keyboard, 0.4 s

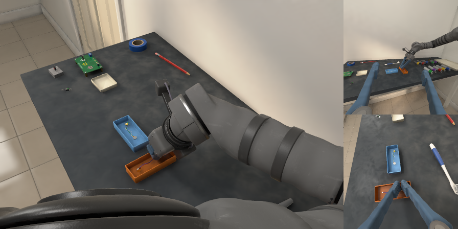R -49 558 502, -32 84 45, 82 0 57, 3. L -424 369 452, 98 7 20, 19 8 -98, 124. Camera 586, -2 67 75, 100 3 0

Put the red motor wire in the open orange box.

R> d5 f4 s2
